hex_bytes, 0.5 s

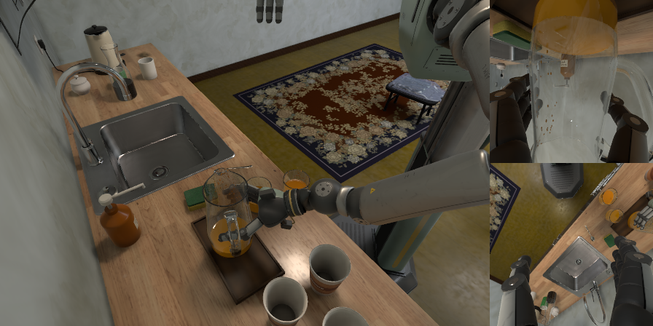R 66 221 816, 0 100 0, -24 0 -97, 126, tips 0 -75 145, 23 74 147, 0 74 147, -23 74 147. L -64 564 412, -92 37 9, -10 0 -99, 102, tips 0 59 146, 23 -64 147, 0 -60 146, -23 -57 147. Camera 716, -3 69 72, 100 5 0

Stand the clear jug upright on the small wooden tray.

80080080080080080000080080080080080080080080080080080080085D7FF8228008008004FA800800800800800800800800800800800800
